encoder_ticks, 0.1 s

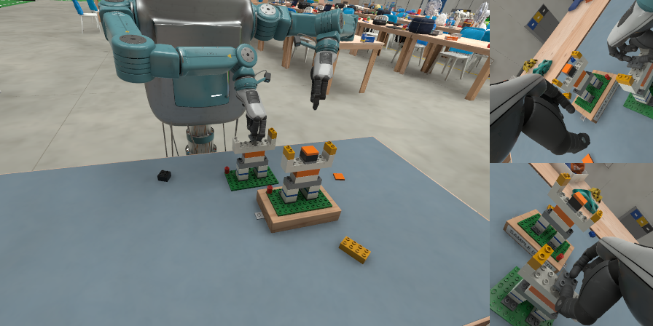R joints 87 -5 -95 99 44 -96 101, 416 111 156, 0 -1 -100, 100 4 0, 8, tips 18 30 107, 18 61 109, 6 45 63. L joints 66 87 -52 136 76 -64 31, 399 297 251, 0 0 -100, -93 37 0, 24, tips 15 -20 124, 15 -75 125, 7 -44 74. Torso joints 319. Base. Camera 1036 -114 524, -78 25 -57, 27 96 6
3041,1986,970,3169,2547,958,3195,8,18,30,107,18,61,109,6,45,63,2796,3034,1461,3600,2911,1321,2401,24,15,-20,124,15,-75,125,7,-44,74,319,0,0,2048

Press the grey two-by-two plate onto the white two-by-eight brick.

3037,1989,967,3172,2542,964,3196,0,19,38,103,20,54,104,6,45,63,2796,3034,1460,3600,2910,1321,2402,24,15,-20,124,15,-74,125,7,-44,74,319,0,0,2048
